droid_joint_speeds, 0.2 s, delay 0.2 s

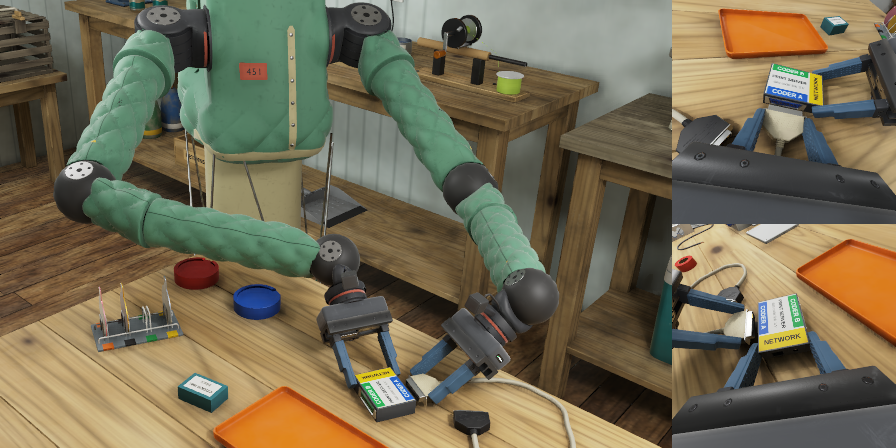R joints 70 24 -81 83 -157 57 66, 1025 3 19, 81 11 -57, 14 -99 0, 64. L joints 62 15 -39 47 -90 77 -70, 1068 80 24, 9 -79 -60, -99 -12 1, 53. Torso joints 594. Camera 2005 -339 777, -87 24 -43, 25 97 4

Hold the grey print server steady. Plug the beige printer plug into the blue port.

[0.00, 0.00, 0.00, 0.00, 0.00, 0.00, 0.00, 0.50, 0.01, -0.01, -0.03, 0.01, -0.04, -0.04, 0.07, 0.61, 0.000]
